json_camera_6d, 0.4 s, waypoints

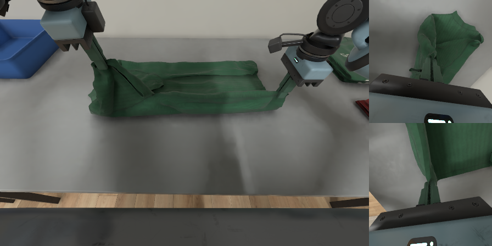R 290 -90 427, 0 56 83, 1 -83 56, 3. L -198 -144 339, -2 43 90, -14 -89 43, 3. Base. Head 0 56. Camera 391, 0 -56 -83
{"right": {"position": [0.290, -0.090, 0.427], "rotation": [-1.000, -0.004, 0.004, 0.005, -0.830, 0.557], "gripper": 0.003}, "left": {"position": [-0.198, -0.144, 0.339], "rotation": [-0.990, 0.120, -0.078, -0.142, -0.894, 0.426], "gripper": 0.003}, "base": [0.000, 0.000, 0.000], "head": [0.001, 0.978]}

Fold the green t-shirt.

{"right": {"position": [0.290, -0.065, 0.410], "rotation": [-1.000, -0.003, 0.003, 0.005, -0.833, 0.553], "gripper": 0.000}, "left": {"position": [-0.198, -0.144, 0.338], "rotation": [-0.988, 0.125, -0.086, -0.150, -0.893, 0.425], "gripper": 0.006}, "base": [0.029, 0.000, -0.002], "head": [0.001, 0.976]}
